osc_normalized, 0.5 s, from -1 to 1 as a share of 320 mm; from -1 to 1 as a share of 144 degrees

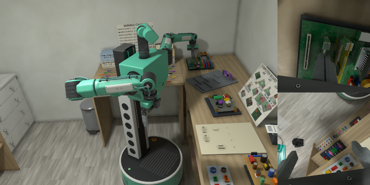R 382 -455 358, 0 0 -100, 0 100 0, 110. L -13 962 69, 0 0 -100, 86 51 0, 0. Base. Camera 932 -1243 1085, -53 68 -51, 82 56 -11

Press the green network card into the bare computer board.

[0.000, -0.006, -0.002, 0.000, 0.000, 0.000, -1.00, -0.001, -0.005, -0.033, 0.001, 0.000, 0.000, 0.99, 0.000, 0.000, 0.000]
